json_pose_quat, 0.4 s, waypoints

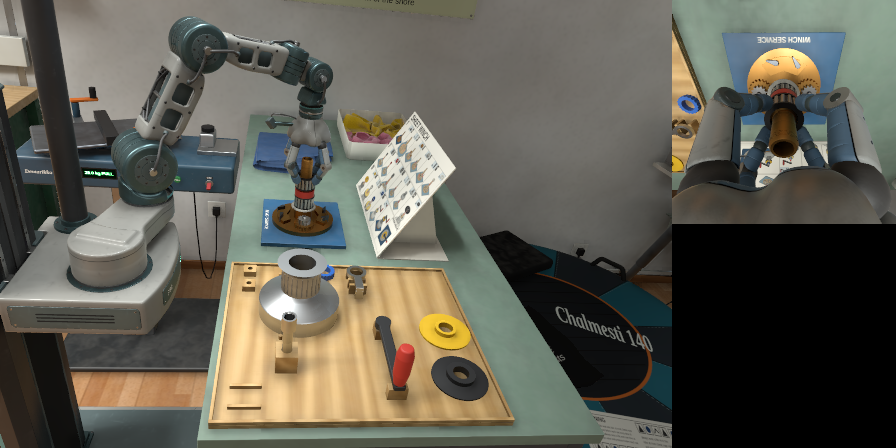R 456 354 995, 0 0 -100, 70 71 0, 48, tips 0 -33 157, 33 0 158, 0 34 157, -34 0 157. Base. Camera 374 -851 1550, 13 86 -50, 99 -9 10
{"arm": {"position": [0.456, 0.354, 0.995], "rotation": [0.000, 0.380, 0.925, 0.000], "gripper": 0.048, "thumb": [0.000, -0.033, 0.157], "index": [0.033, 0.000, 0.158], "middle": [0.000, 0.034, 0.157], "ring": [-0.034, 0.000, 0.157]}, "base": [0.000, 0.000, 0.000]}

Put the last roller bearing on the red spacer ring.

{"arm": {"position": [0.456, 0.353, 0.991], "rotation": [0.001, 0.383, 0.924, 0.000], "gripper": 0.034, "thumb": [0.000, -0.029, 0.156], "index": [0.028, 0.000, 0.156], "middle": [0.000, 0.030, 0.155], "ring": [-0.029, 0.000, 0.156]}}
